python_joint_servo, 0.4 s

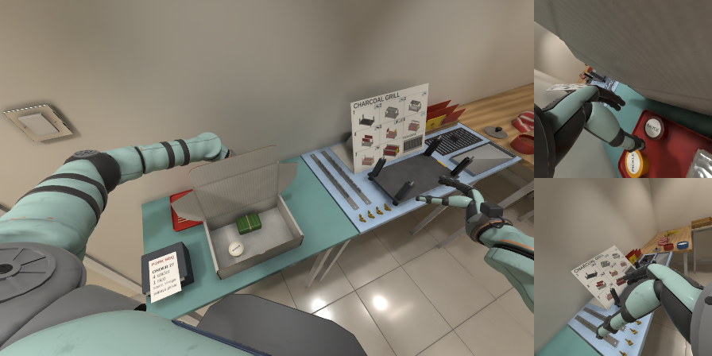R joints 2 54 -11 124 30 -47 124, 477 -276 292, 59 69 -43, 77 -64 2, 81, tips 13 -10 103, 18 89 104, 3 90 105. L joints 51 52 -68 72 130 -49 -59, 512 214 109, 10 -7 -99, -25 96 -10, 65, tips 13 -1 105, 18 -78 105, 4 -78 105. Torso joints 413. Base. Head 16 49. Camera 71 22 692, 62 18 -76, 28 -96 0
right.servo_j([0.037, 0.942, -0.185, 2.173, 0.527, -0.829, 2.170])
right.gripper.move(0.081)
right.move_thumb(0.013, -0.010, 0.103)
right.move_index(0.018, 0.089, 0.104)
right.move_middle(0.003, 0.090, 0.105)
left.servo_j([0.889, 0.914, -1.185, 1.257, 2.272, -0.849, -1.034])
left.gripper.move(0.065)
left.move_thumb(0.013, -0.001, 0.105)
left.move_index(0.018, -0.078, 0.105)
left.move_middle(0.004, -0.078, 0.105)
torso.move(0.413)
base.move(0.000, 0.000, 0.000)
head.move(0.281, 0.854)

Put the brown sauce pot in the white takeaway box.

left.servo_j([0.810, 0.771, -1.131, 1.050, 2.306, -0.878, -1.160])
left.move_thumb(0.013, 0.000, 0.105)
left.move_index(0.017, -0.078, 0.105)
head.move(0.281, 0.853)
